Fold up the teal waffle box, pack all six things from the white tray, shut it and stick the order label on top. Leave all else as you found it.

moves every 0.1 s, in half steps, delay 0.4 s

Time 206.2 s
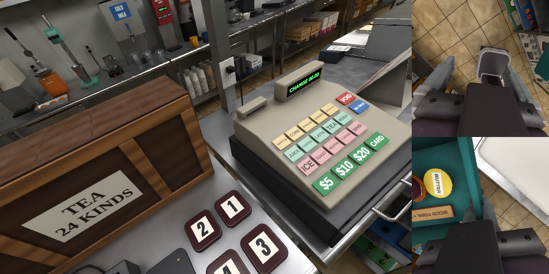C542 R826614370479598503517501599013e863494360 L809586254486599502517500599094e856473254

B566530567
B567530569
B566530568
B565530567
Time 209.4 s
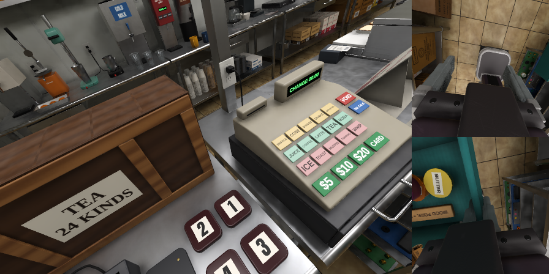C542 R676614227482598489449500586013e714494245 L737587127488599493450500586094e776473160

B569498500
B571498500
B572498500
B573497500
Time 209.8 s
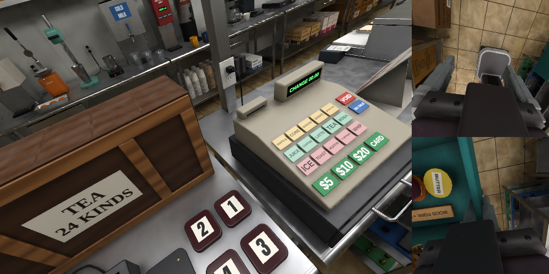C542 R650614213482598489450500586013e685494230 L711587113488599493450500587094e748473145

B574497499
B575498499
B575498500
B575497500
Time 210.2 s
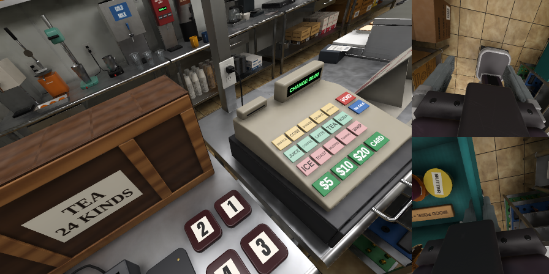C542 R623614199482598489450500586013e659494215 L684587099488599493450500587094e721473130

B574497500
B574498500
B573498500
B571498499
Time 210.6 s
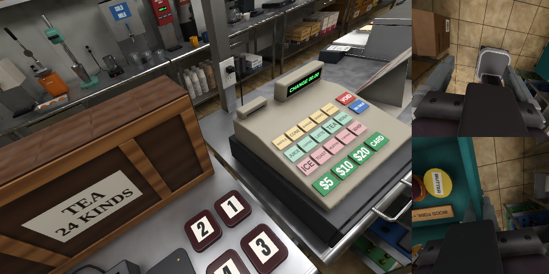C542 R596614184482598489450500586013e631494200 L656587083488599493450500587094e693473115

B570498499
B568498500
B565498500
B562498500
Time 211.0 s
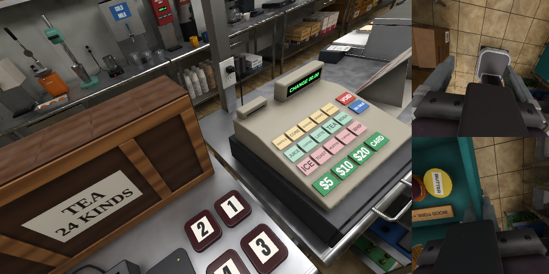C542 R568615169482598489450500586013e604494186 L629587069488599493450500587094e666473100

B560498500
B557498500
B553498500
B549498500
